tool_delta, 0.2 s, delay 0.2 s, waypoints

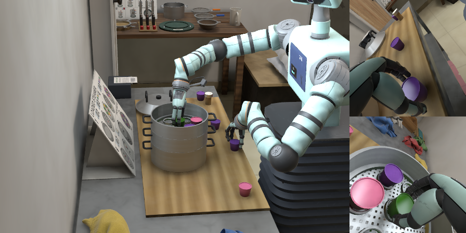R 28 825 1633, 0 100 0, -30 0 -95, 34, tips 13 14 104, 18 61 105, 3 61 105. L 253 953 1708, 0 100 0, 46 0 -89, 56, tips 12 -5 105, 18 -74 105, 3 -74 105. Base. Camera 999, 1 44 90, 100 -1 0

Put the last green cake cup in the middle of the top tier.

R500500501501499500503t500499500i500501500m500501500 L499500502500500499486t500493500i500508500m500508500 B500500500
